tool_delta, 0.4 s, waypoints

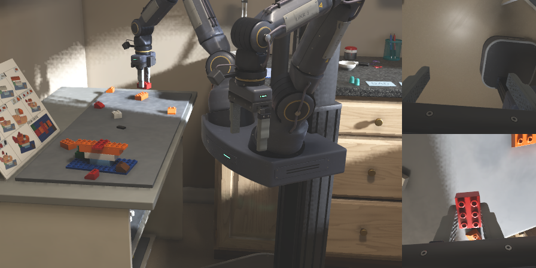R -224 513 1988, 0 100 1, 46 0 89, 30. L 108 390 1056, 0 100 0, -41 0 91, 110. Base. Camera 632, 0 34 94, 100 -1 0

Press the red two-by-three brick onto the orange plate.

R462345498500499492470 L500500500500500500500 B500500500
